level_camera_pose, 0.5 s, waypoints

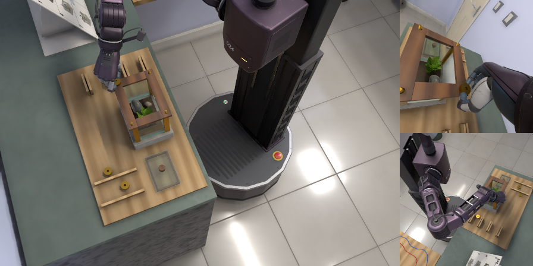R -216 1040 630, 0 100 0, -23 0 -97, 11, tips 13 21 91, 15 53 92, 5 36 57, -8 34 51, -18 34 46. Base. Camera 2066, 2 91 42, 100 -2 0
R446760407500600500477500403011t500500500i500500500m500500500r500500500l500500500 B500500500

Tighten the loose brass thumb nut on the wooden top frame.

R446760407500600500470500405000t502518490i505480486m500501496r500501497l500501497
